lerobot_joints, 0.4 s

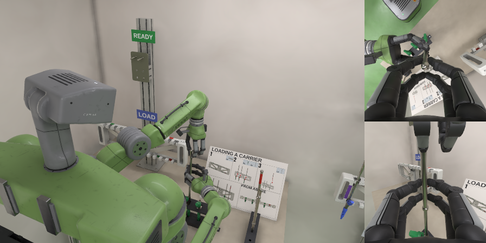R joints 11 -7 26 93 97 -72 46, 613 -86 321, 68 74 0, 74 -68 0, 4, tips 18 -11 147, 18 9 145, -18 10 145, -18 -11 147. L joints -28 76 25 13 62 -150 -43, 626 -97 408, 0 0 -100, 68 73 0, 5, tips 19 10 146, 18 -11 146, -18 -4 146, -18 7 146. Torso joints 822. Base. Camera -274 -407 1056, 82 34 -46, 39 -92 2
{"right_j1.pos": 11.3, "right_j2.pos": -6.6, "right_j3.pos": 26.4, "right_j4.pos": 93.3, "right_j5.pos": 96.9, "right_j6.pos": -72.2, "right_j7.pos": 46.0, "right_grip.pos": 3, "right_thumb_x.pos": 18.0, "right_thumb_y.pos": -10.8, "right_thumb_z.pos": 146.5, "right_index_x.pos": 18.4, "right_index_y.pos": 9.2, "right_index_z.pos": 145.2, "right_middle_x.pos": -18.4, "right_middle_y.pos": 9.5, "right_middle_z.pos": 145.4, "right_ring_x.pos": -18.4, "right_ring_y.pos": -10.7, "right_ring_z.pos": 146.7, "left_j1.pos": -28.4, "left_j2.pos": 75.5, "left_j3.pos": 25.0, "left_j4.pos": 13.1, "left_j5.pos": 61.6, "left_j6.pos": -149.6, "left_j7.pos": -42.8, "left_grip.pos": 4, "left_thumb_x.pos": 18.5, "left_thumb_y.pos": 10.5, "left_thumb_z.pos": 146.2, "left_index_x.pos": 18.4, "left_index_y.pos": -11.0, "left_index_z.pos": 146.0, "left_middle_x.pos": -18.4, "left_middle_y.pos": -4.2, "left_middle_z.pos": 146.1, "left_ring_x.pos": -18.4, "left_ring_y.pos": 6.6, "left_ring_z.pos": 145.8, "t1.pos": 822.4, "forward.pos": 0.0, "left.pos": 0.0, "turn_left.pos": 0.0}

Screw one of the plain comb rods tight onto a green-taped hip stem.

{"right_j1.pos": 11.3, "right_j2.pos": -6.6, "right_j3.pos": 26.4, "right_j4.pos": 93.3, "right_j5.pos": 96.8, "right_j6.pos": -72.1, "right_j7.pos": 45.9, "right_grip.pos": 8, "right_thumb_x.pos": 18.0, "right_thumb_y.pos": -14.6, "right_thumb_z.pos": 146.9, "right_index_x.pos": 18.4, "right_index_y.pos": 13.0, "right_index_z.pos": 145.8, "right_middle_x.pos": -18.4, "right_middle_y.pos": 13.2, "right_middle_z.pos": 145.9, "right_ring_x.pos": -18.4, "right_ring_y.pos": -14.4, "right_ring_z.pos": 147.2, "left_j1.pos": -28.3, "left_j2.pos": 75.6, "left_j3.pos": 24.9, "left_j4.pos": 13.1, "left_j5.pos": 61.6, "left_j6.pos": -149.6, "left_j7.pos": -42.8, "left_grip.pos": 0, "left_thumb_x.pos": 18.5, "left_thumb_y.pos": -0.6, "left_thumb_z.pos": 141.0, "left_index_x.pos": 18.4, "left_index_y.pos": 5.3, "left_index_z.pos": 138.5, "left_middle_x.pos": -18.4, "left_middle_y.pos": 12.0, "left_middle_z.pos": 137.7, "left_ring_x.pos": -18.4, "left_ring_y.pos": -8.3, "left_ring_z.pos": 138.8, "t1.pos": 822.4, "forward.pos": 0.0, "left.pos": 0.0, "turn_left.pos": 0.0}
